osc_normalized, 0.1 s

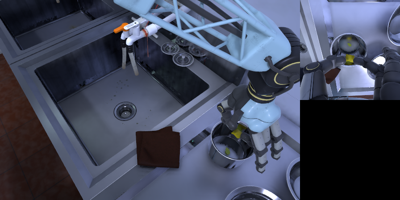R 839 -197 393, 0 -3 -100, -6 -100 3, 19, tips 0 -23 158, 30 101 173, 0 19 159, -30 101 173. Camera 477 -278 945, 35 48 -80, 79 -62 -3

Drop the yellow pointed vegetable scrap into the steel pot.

[-0.020, 0.002, 0.108, 0.000, 0.000, 0.000, 0.51, 0.000, -0.024, 0.000, 0.000, 0.022, -0.018, 0.000, 0.023, -0.002, 0.000, 0.017, -0.011]
